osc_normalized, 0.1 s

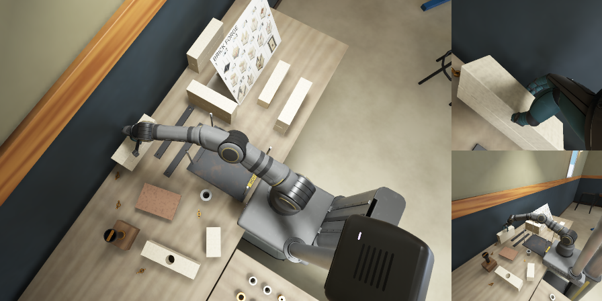R 711 113 127, 0 7 -100, 100 -1 0, 51, tips 13 11 104, 17 74 105, 3 75 105. Base. Camera 202 231 1243, 14 -23 -96, -86 -51 0

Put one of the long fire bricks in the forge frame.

[0.001, 0.000, 0.056, 0.000, 0.000, 0.000, 0.11, 0.000, -0.007, 0.000, 0.000, 0.000, 0.000, 0.006, 0.007, 0.000, 0.000, 0.000, 0.000]
